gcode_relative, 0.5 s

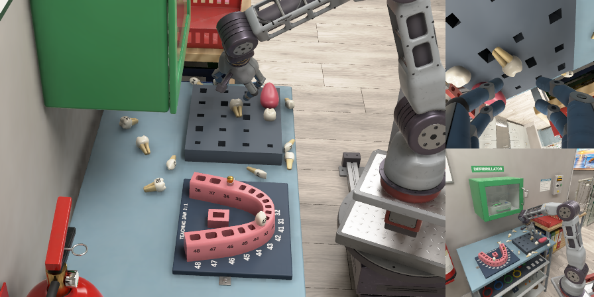R 452 -450 104, -50 -16 -85, -3 -98 21, 45, tips 18 -30 147, 18 31 147, -18 31 146, -18 -31 146. Base. Camera 1925 143 1100, -73 -31 -60, -41 91 3

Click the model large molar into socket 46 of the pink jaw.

G91 G1 X1.7 Y9.2 Z-3.2 A2.1 B-21.7 C-45.8 S45.7
